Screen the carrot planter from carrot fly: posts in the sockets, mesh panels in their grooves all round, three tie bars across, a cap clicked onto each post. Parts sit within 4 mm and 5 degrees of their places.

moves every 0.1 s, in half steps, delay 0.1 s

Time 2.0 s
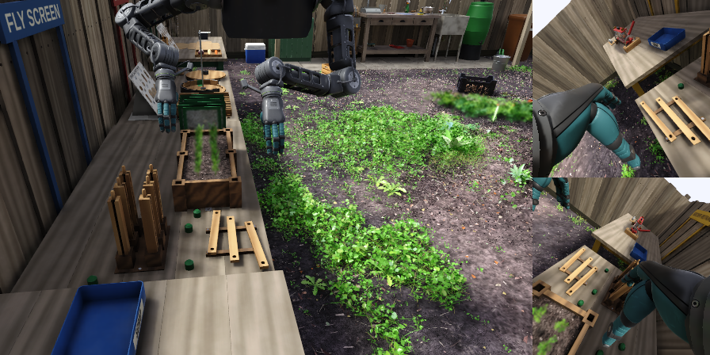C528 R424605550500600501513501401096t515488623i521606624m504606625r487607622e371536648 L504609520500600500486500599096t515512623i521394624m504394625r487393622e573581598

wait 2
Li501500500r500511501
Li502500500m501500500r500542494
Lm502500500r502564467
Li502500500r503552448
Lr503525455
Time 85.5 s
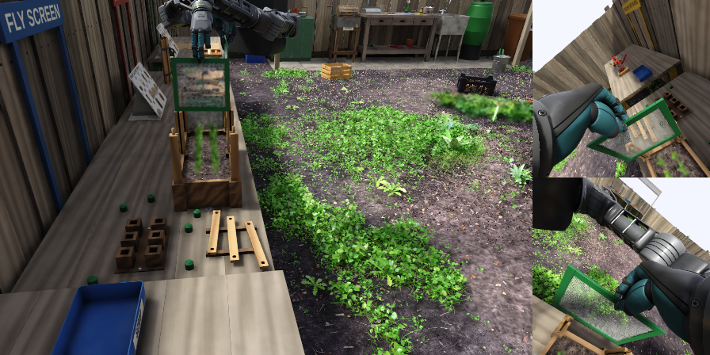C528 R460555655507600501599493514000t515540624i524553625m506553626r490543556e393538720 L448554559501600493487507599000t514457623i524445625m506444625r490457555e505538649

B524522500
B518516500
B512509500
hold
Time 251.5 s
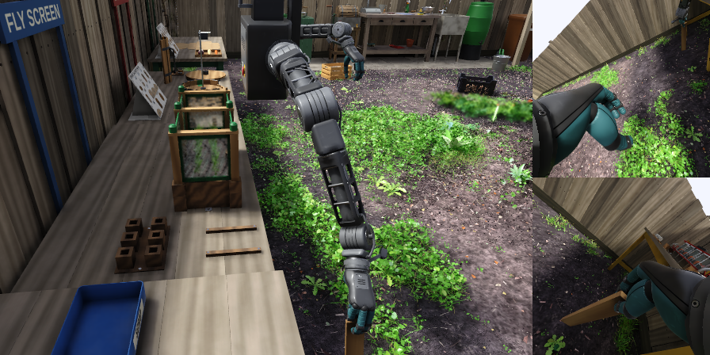C528 R559691415486597480503481402005t514537624i523557625m505558624r490543556e534575490 L604601700500600500440500580044t515483624i524424625m506423626r490460566e519563772

R498546500e498546500 L500548500e500548500
R500546500e500546500 L500548500e500548500
R500546498e500548500 L500548500e500548500
R502546500e500546500 L500546498e500546500
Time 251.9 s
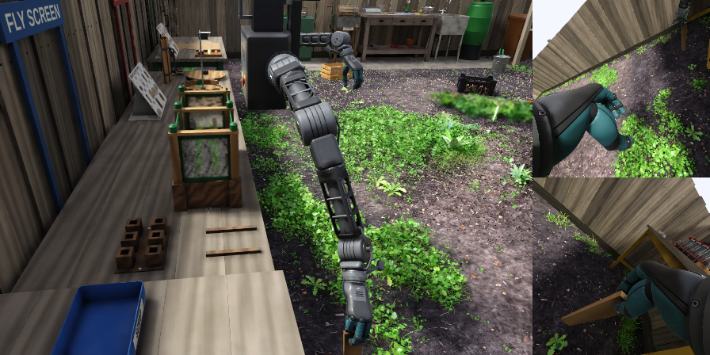C528 R559700415486597480503480402005t514537624i523557625m505558624r490543556e534585490 L604611700500600500440500580044t515483624i524424625m506423626r490460566e519573772

R500546500e500546500 L500544498e500546500
R500544500e500542500 L500544500e500546500
R500544500e500544500 L500546500e500546500
R500542500e498542500 L500544500e500544500
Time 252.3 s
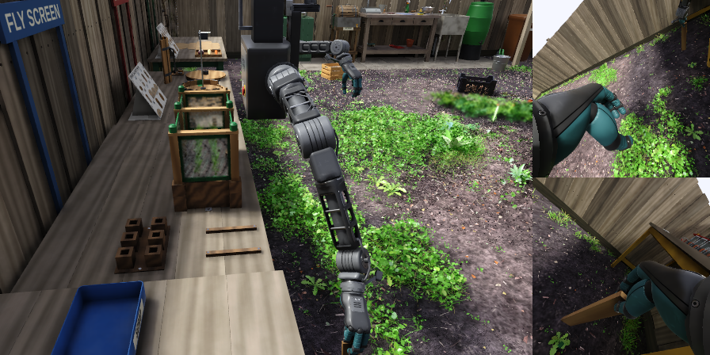C528 R559710415486597480503481402005t514537624i523557625m505558624r490543556e534594490 L604620700500600500440500580044t515483624i524424625m506423626r490460566e519582772

R500542500e498542500 L500542500e500544500
R500544498e500546500 L500544500e500546500
R500544500e500546500 L500546500e500546500
R500540500e500540500 L500542500e500540500
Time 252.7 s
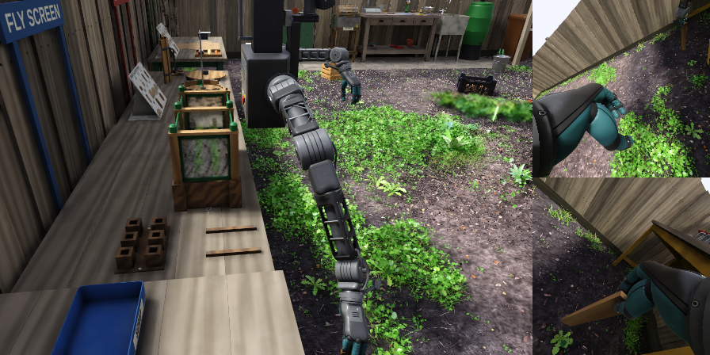C528 R559719415486597480503480402005t514537624i523557625m505558624r490543556e534603490 L604629700500600500440500580044t515483624i524424625m506423626r490460566e519591772

R500540500e500538500 L500540500e500540500
R502544500e500544500 L500544500e500544500
R500546500e500546500 L500546500e500546500
R500544500e500544500 L500544498e500544500
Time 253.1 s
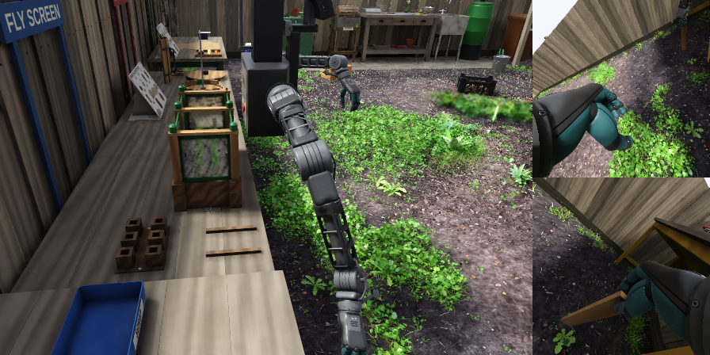C528 R559727415486597480503480402005t514537624i523557625m505558624r490543556e534611490 L604638700500600500440500580044t515483624i524424625m506423626r490460566e519600772

R500542500e500542500 L500542500e500544500
R500540498e500540500 L500542500e500542500
R500544498e500544500 L500546500e500544500
R500548500e500548500 L500548500e500546500
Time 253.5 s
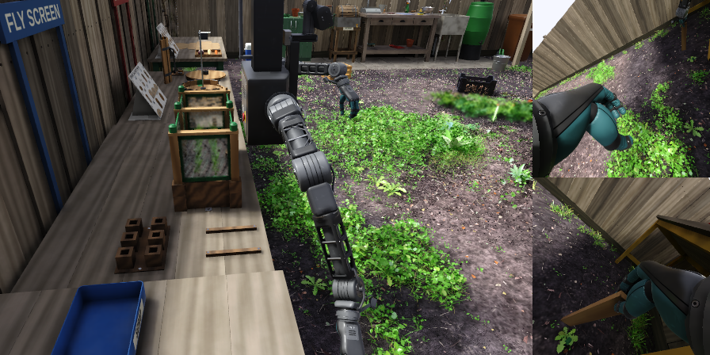C528 R559736415486597480503480402005t514537624i523557625m505558624r490543556e535620490 L604647700500600500440500580044t515483624i524424625m506423626r490460566e519608772

R500546500e498546500 L500546500e500548500
R500544500e498544500 L500546500e500548500
R500544500e500544500 L500546500e500546500
R500542500e500542500 L500542498e500544500
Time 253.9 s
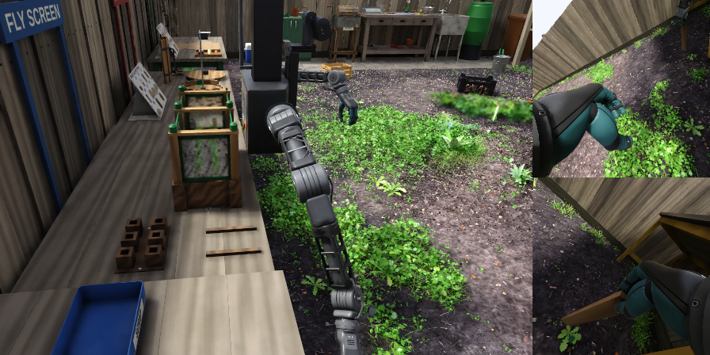C528 R559745415486597480503481402005t514537624i523557625m505558624r490543556e534629490 L604656700500600500440500580044t515483624i524424625m506423626r490460566e519618772

R500542500e500542500 L500540500e500542500
R500540498e500542500 L500542500e500542500
R500538498e500538500 L500540500e500540500
R500540500e500540500 L500542498e500540500
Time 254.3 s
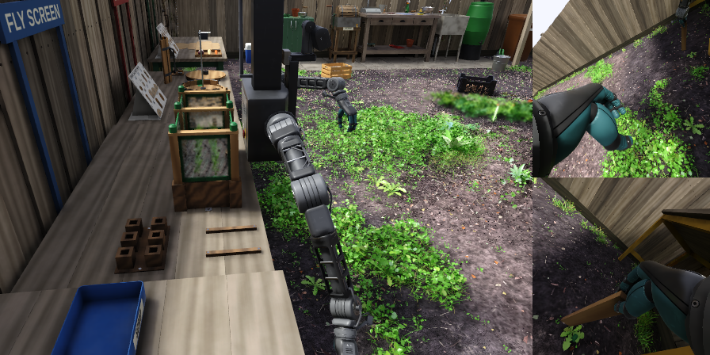C528 R559753415486597480503480402005t514537624i523557625m505558624r490543556e534638490 L604664700500600500440500580044t515483624i524424625m506423626r490460566e519626772

R500540500e500540500 L500540498e500540500
R500538500e498538500 L500538500e500538500
R500540500e500540500 L500542500e500540500
R500540500e500540500 L500542500e500542500
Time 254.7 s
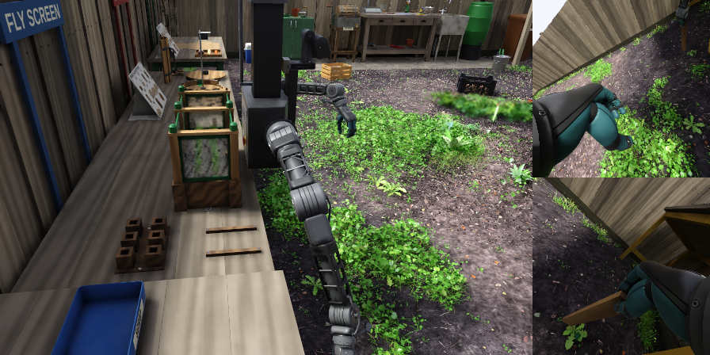C528 R559762415486597480503481402005t514537624i523557625m505558624r490543556e534646490 L604672700500600500440500580044t515483624i524424625m506423626r490460566e519634772

R500540500e500540500 L500540500e500542500
R500538498e498538500 L500538500e500540500
R500536500e496536497 L500536500e500542500
R500528500e496528497 L500530500e500540500
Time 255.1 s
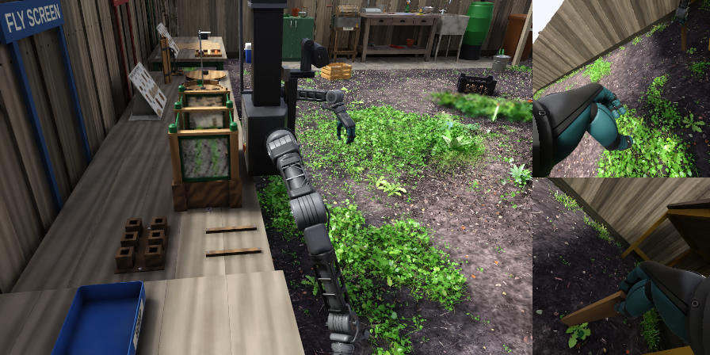C528 R559770415486597480503481402005t514537624i523557625m505558624r490543556e534654490 L604680700500600500440500580044t515483624i524424625m506423626r490460566e519642772

R500520498e496520497 L500522500e500530500
R500512498 L500514500e498516500
R502508500 L500508500
R500502500
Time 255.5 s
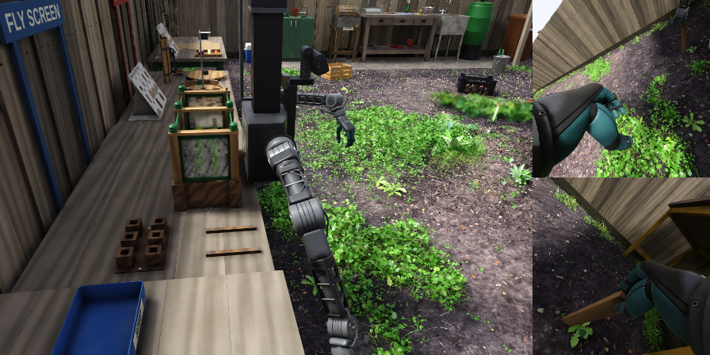C528 R559772415486597480503480402005t514537624i523557625m505558624r490543556e534656490 L604683700500600500440501580044t515483624i524424625m506423626r490460566e519647772

hold
hold
hold
R480500488500508502500
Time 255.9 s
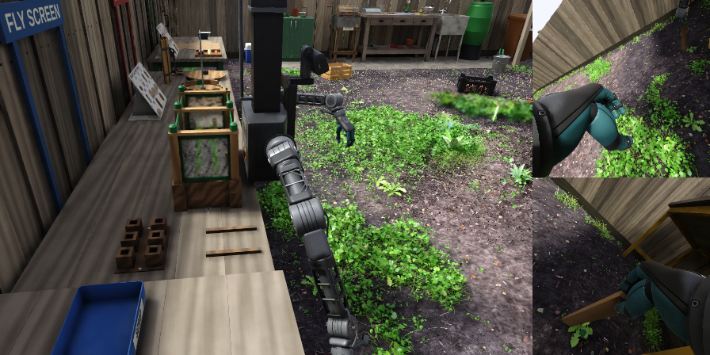C528 R559773415486597480503480402005t514537624i523557625m505558624r490543556e534657490 L604683700500600500440500580044t515483624i524424625m506423626r490460566e519647772

R460498475499514504500
R442498466498520508500
R440500463498520508500
R443510468498520508500
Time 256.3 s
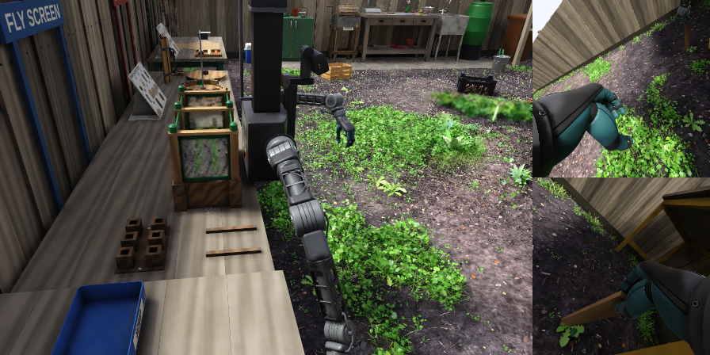C528 R549772409480596482493480402005t514537624i523557625m505558624r490543556e534659490 L604684700500600500440500580044t515483624i524424625m506423626r490460566e519647772

R454520476499516506500
R470530488499510504500
R483534494t507544472i495472484m500478487
R490534498
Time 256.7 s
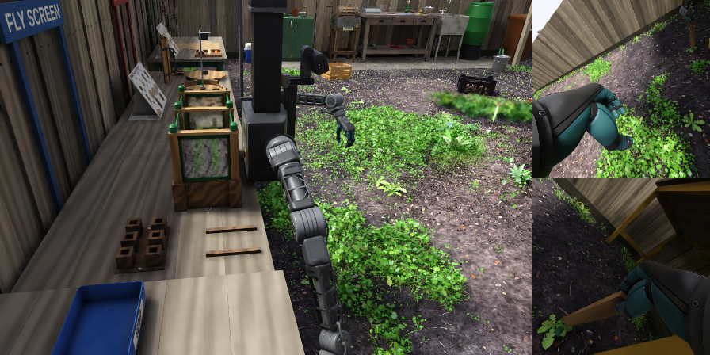C528 R542777406476596483486479403005t514537624i523557625m505558625r490543556e536667493 L604683700500600500440500580044t515483624i524424625m506423626r490460566e519647772

R496530499
R498518500
hold
hold
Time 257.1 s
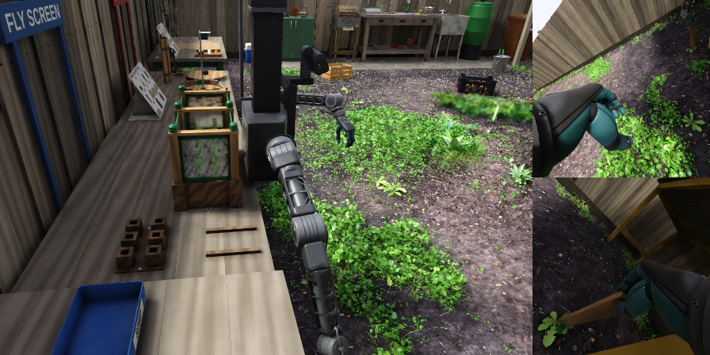C528 R542782406476596483486479403005t513537624i523557625m506558625r490543556e536672494 L604683700500600500440500580044t515483624i524424625m506423626r490460566e519647772

L500500498
hold
hold
hold
R500504500
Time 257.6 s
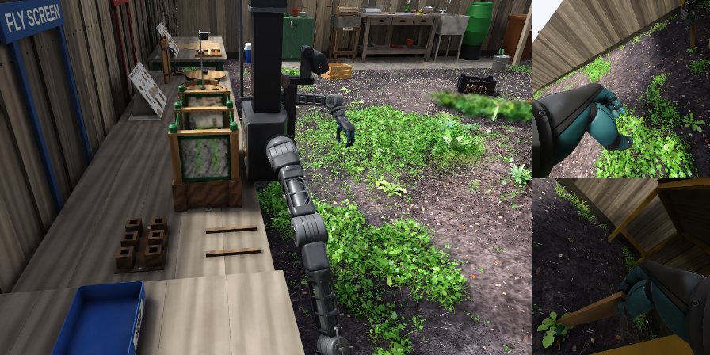C528 R542782406476596483486479403005t513537624i523557625m506558625r490543556e536672494 L604683700500600500440500580044t515483624i524424625m506423626r490460566e519647772

R500508500
R500510500
R500510500
R500508500
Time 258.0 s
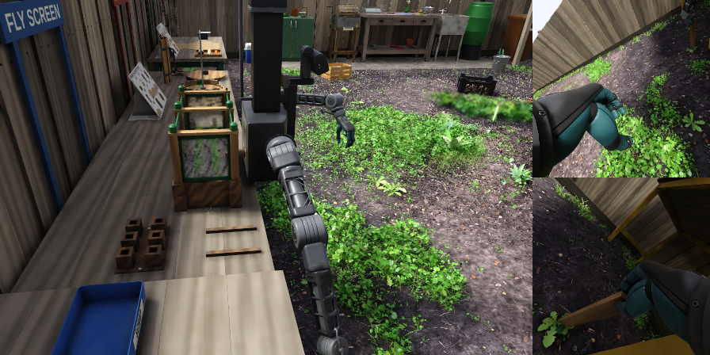C528 R542783406476596483486479403005t513537624i523557625m506558625r490543556e537675495 L604683700500600500440500580044t515483624i524424625m506423626r490460566e519647772

R500508500
R500506498
R500508500
R500500502t510544472i495473485
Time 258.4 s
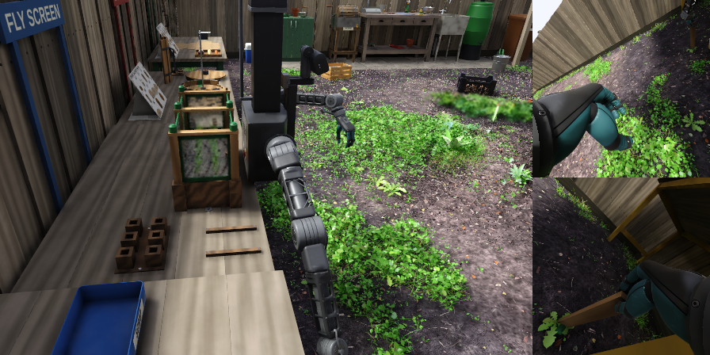C528 R542784406476596482486479403005t513537624i523556625m506558625r490543556e537676496 L604683700500600500440501580044t515483624i524424625m506423626r490460566e519646772

hold
hold
hold
hold
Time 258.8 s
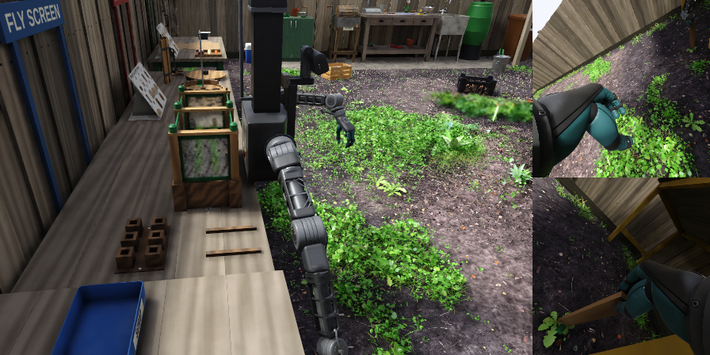C528 R541784406476596483486479403005t513537624i523556625m506558625r490543556e537676496 L604684700500600500440500580044t515483624i524424625m506423626r490460566e519647772

hold
R502494502500502500500
R503490507
R504488509502502500500
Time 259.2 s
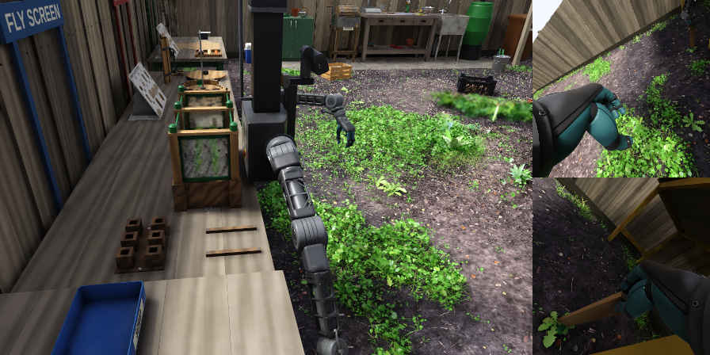C528 R542783406476596483485479403005t513537624i523556625m506558625r490543556e537674495 L604683700500600500440500580044t515483624i524424625m506423626r490460566e519647772

R502490511504500501500
R501492515508500500500
R502494519511500498500
R503496523513500498500
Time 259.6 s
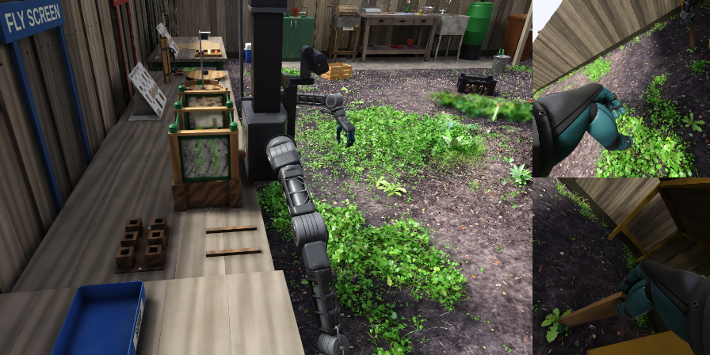C528 R542782409476596486485483403005t513537624i523556625m506558625r490543556e536669493 L604683700500600500440500580044t515483624i524424625m506423626r490460566e519647772

R505496526513500498500
R504496531513500498500
R505494536513500498500
R504496540511500498500
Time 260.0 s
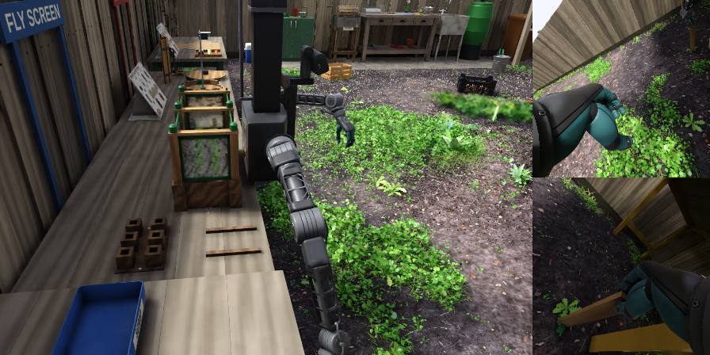C528 R543781415477597495485491402005t513537624i523556625m506558625r490543556e535663491 L604683700500600500440500580044t515483624i524424625m506423626r490460566e519647772

R506498542508500500500
R505498544506500499500
R507498546
R507498546504500499500
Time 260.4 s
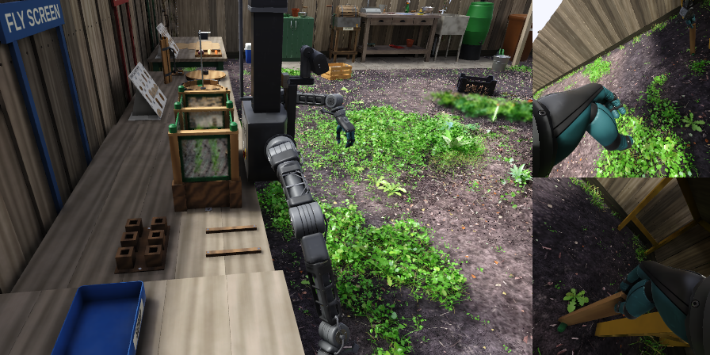C528 R544781424478598500485496401005t513537624i523556625m506558625r490543556e533658490 L604683700500600500440500580044t515483624i524424625m506423626r490460566e519647772

R507500546
R505498544504500499500
R505498546
R505498546504500501500
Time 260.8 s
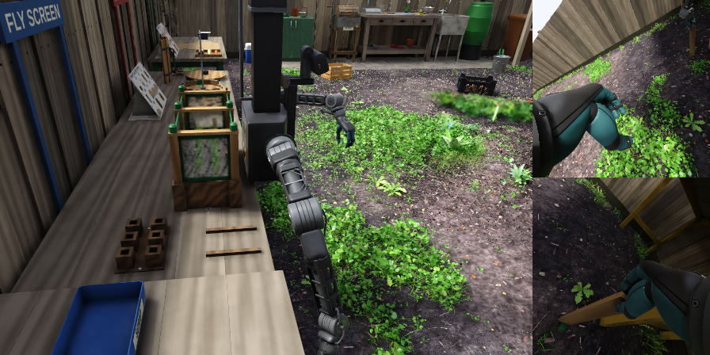C528 R545781433479598502485498401005t513537624i523556625m506558625r490543556e532654489 L604683700500600500440500580044t515483624i524424625m506423626r490460566e519647772

R507500546504500501500
R507498544504500499500
R507498544504500499500t511544472m499477486
R506500542504500501500
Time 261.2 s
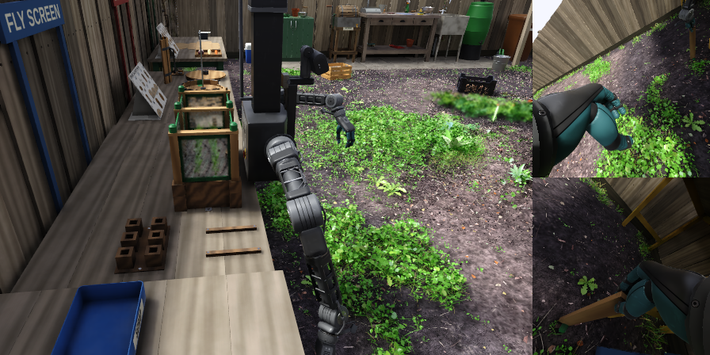C528 R547781442479598504485501401005t513537624i523556625m506558625r490543556e531651489 L604683700500600500440500580044t515483624i524424625m506423626r490460566e519647772

R505500538504500501500
R501498523
R500498508
hold
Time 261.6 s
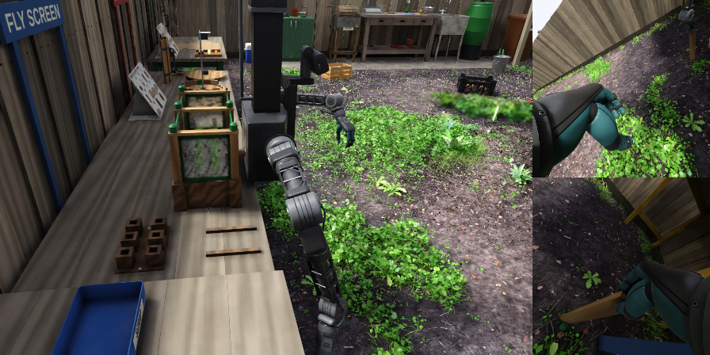C528 R547781449479597506485503401005t514537624i523557625m506557625r490543556e531650489 L604683700500600500440500580044t515483624i524424625m506423626r490460566e519647772

hold
hold
hold
hold
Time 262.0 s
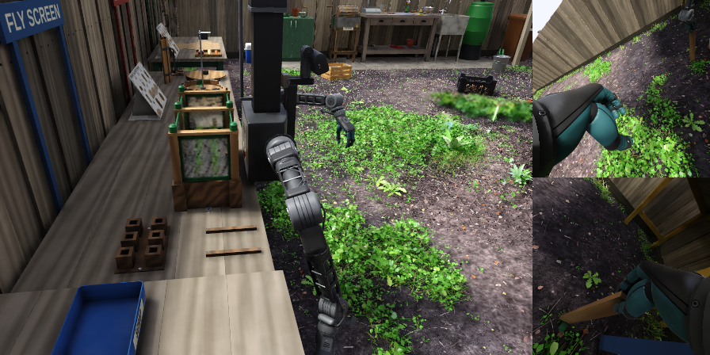C528 R547781449479597506485503401005t515537624i523557625m506557625r490543556e531650489 L604683700500600500440500580044t515483624i524424625m506423626r490460566e519647772

R504500511
R508500522502498500500
R508500530504496501500
R505500534504496501500
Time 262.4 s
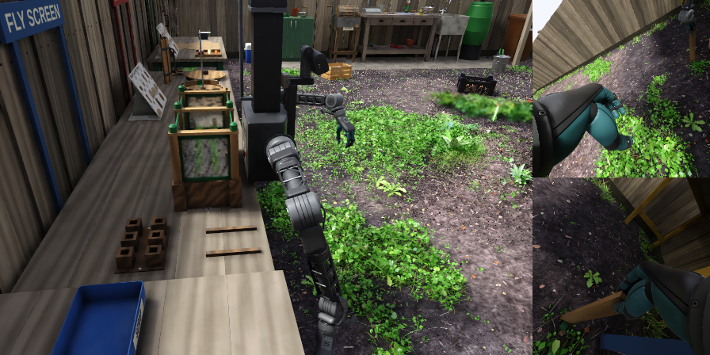C528 R548781451478597507486503401005t515537624i523557625m506557625r490543556e531650489 L604683700500600500440500580044t515483624i524424625m506423626r490460566e519647772

R505500538504496501500
R506498542504494499500
R504498548504494499500
R502500549504494499500
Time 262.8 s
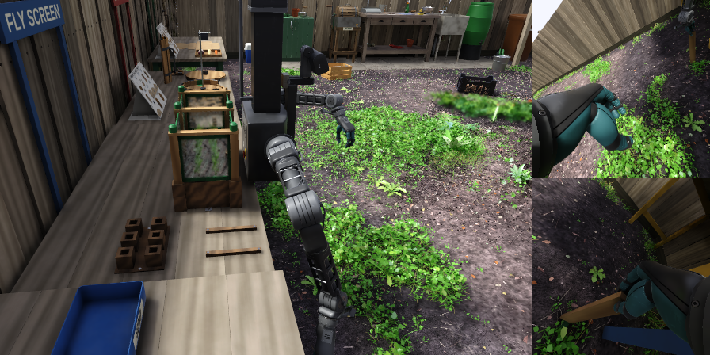C528 R549781459478597508489506401005t515537624i523557625m506557625r490543556e531649488 L604683700500600500440500580044t515483624i524424625m506423626r490460566e519647772

R502500551504492501500
R502500551504492501500
R501498553504492501500
R501500553504494499500
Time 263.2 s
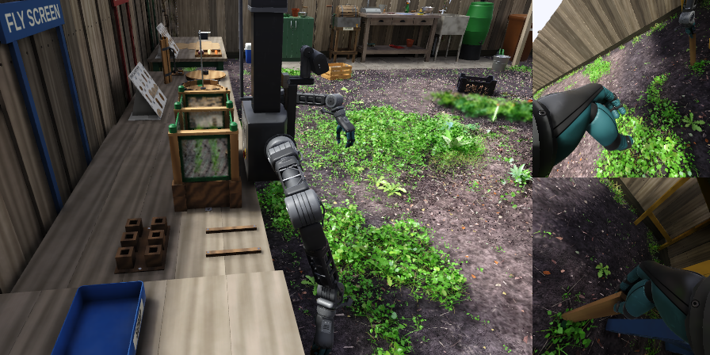C528 R550781470478597510494508401005t515537624i523557625m506557625r490543556e530648488 L604683700500600500440500580044t515483624i524424625m506423626r490460566e519647772

R500500551504494499500
R500500551504492499500
R499500553504492501500
R499500553504492501500
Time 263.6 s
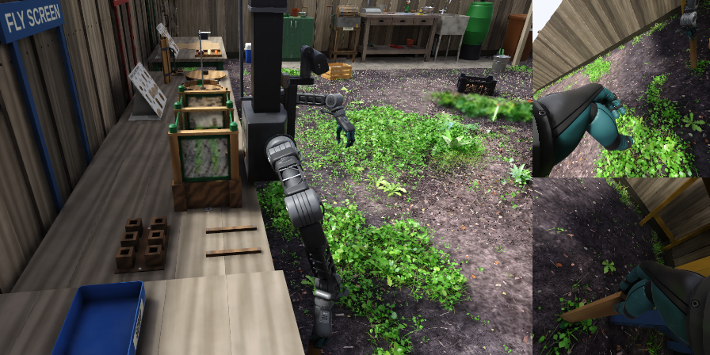C528 R550781480477597511499511401005t515537624i523557625m506557625r490543556e530648488 L604683700500600500440500580044t515483624i524424625m506423626r490460566e519647772

R499500553504494501500
R497500553504494499500
R497500553504492499500
R495502552506492501500
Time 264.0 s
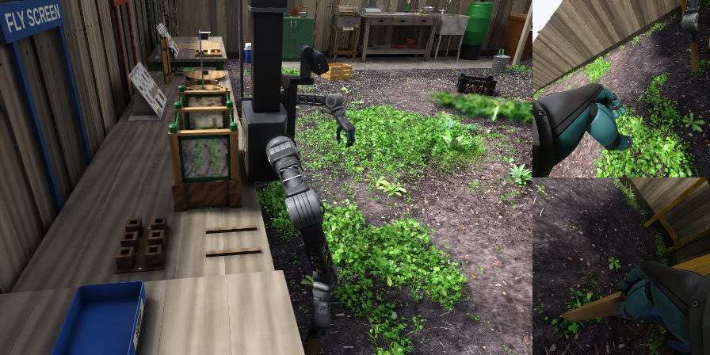C528 R550782491477597512504513401005t515537624i523557625m506557624r490543556e531649489 L604683700500600500440500580044t515483624i524424625m506423626r490460566e519647772

R495502554
R495500554504498501500
R495500552504498499500
R493500552504498501500
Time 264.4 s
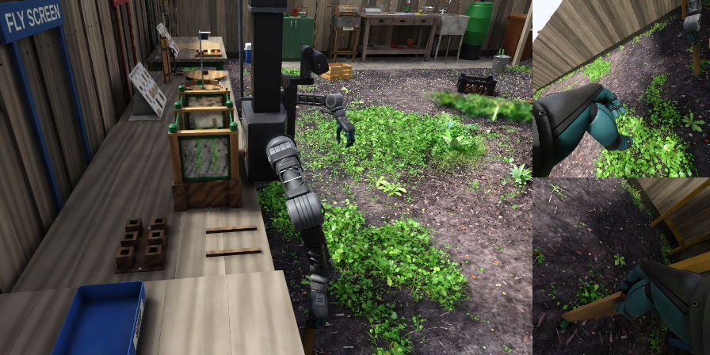C528 R549782502476596514507516402005t515537624i523557625m506557624r490543556e532652489 L604683700500600500440500580044t515483624i524424625m506423626r490460566e519647772

R491502551504500501500
R491500551506500501500t508545471i495474486m498479486
R491500551
R493500552504500501500
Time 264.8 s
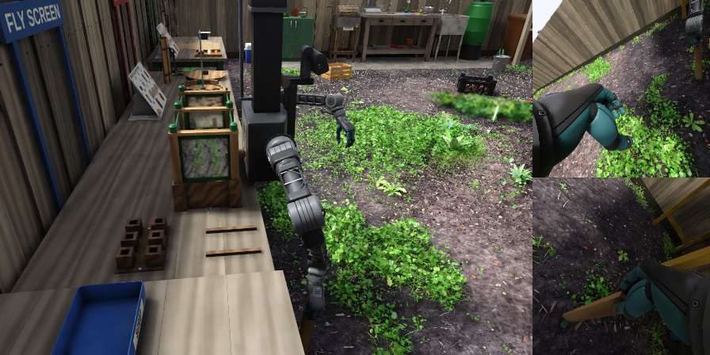C528 R547782512475595517508519402005t515537624i523557625m507557624r490543556e533655489 L604683700500600500440500580044t515483624i524424625m506423626r490460566e519647772

R493502552504500501500m497480487
R493502552504500501500
R491502551504500501500
R491502551504500499500
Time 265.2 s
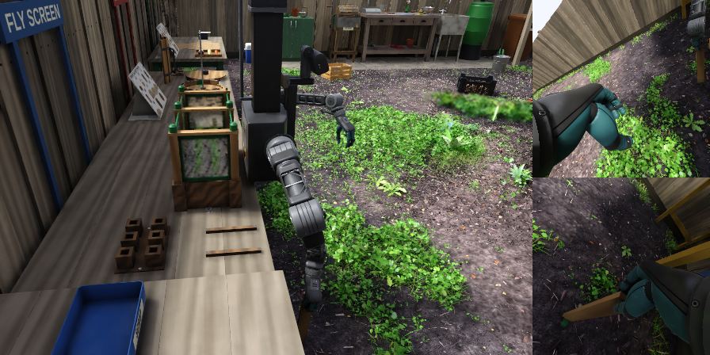C528 R546783523475595519508521403005t515537624i523557625m508557624r490543556e534660490 L604683700500600500440500580044t515483624i524424625m506423626r490460566e519647772

R491502551504500499500e515522507
R493500552506500501500
R496500548
R494500540504500501500
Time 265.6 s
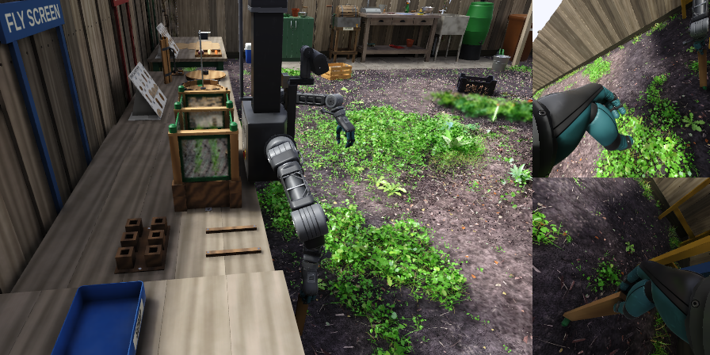C528 R544783533475594522508524403005t515537624i523557625m508557624r490543556e537664492 L604684700500600500440500580044t515483624i524424625m506423626r490460566e519647772

R495502524
R498500508
R500500500
hold
